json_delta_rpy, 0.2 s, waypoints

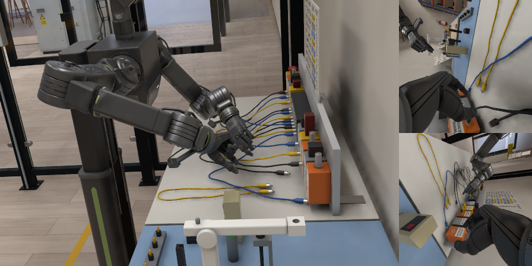R 410 -448 202, 64 2 -77, 1 100 3, 19, tips 13 18 104, 13 61 106, 6 37 62, -8 34 55, -18 33 50. L 440 -144 100, 64 -6 -77, 6 100 -3, 19, tips 13 -18 105, 13 -61 105, 6 -37 62, -8 -33 55, -18 -33 50. Base. Camera 490 -1490 721, -14 92 -38, 99 11 -10

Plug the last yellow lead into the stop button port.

{"right": {"position": {"x": 0.0, "y": 0.1, "z": 0.0}, "thumb": {"thumb_x": 0.0, "thumb_y": -0.6, "thumb_z": -0.3}, "index": {"index_x": 0.1, "index_y": 0.4, "index_z": -0.5}, "middle": {"middle_x": 0.0, "middle_y": 0.2, "middle_z": -0.5}, "ring": {"ring_x": -0.1, "ring_y": 0.1, "ring_z": -0.8}, "little": {"little_x": 0.1, "little_y": 0.1, "little_z": -0.1}}, "left": {"position": {"x": 2.1, "y": -58.4, "z": -24.8}, "rotation": {"roll": 0.0, "pitch": -0.4, "yaw": -0.8}, "thumb": {"thumb_x": 0.0, "thumb_y": -0.1, "thumb_z": 0.0}, "index": {"index_x": -0.1, "index_y": 0.1, "index_z": 0.0}, "middle": {"middle_x": 0.0, "middle_y": 0.0, "middle_z": 0.1}, "little": {"little_x": 0.2, "little_y": 0.0, "little_z": 0.1}}, "base": {"forward": 0.1, "left": 0.2, "turn_left": 0.0}}
